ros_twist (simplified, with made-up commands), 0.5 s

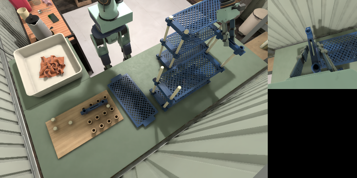R 705 439 1162, 68 -1 -73, -1 -100 0, 36. Base. Camera 887 -336 1738, -34 23 -91, 53 84 1

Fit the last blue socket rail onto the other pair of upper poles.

twist: {linear: {x: -0.002, y: -0.012, z: 0.067}, angular: {x: 0.00, y: 0.00, z: 0.00}}
gripper: {position: 0.036}
cmd_vel: {linear: {x: 0.000, y: 0.000}, angular: {z: 0.000}}
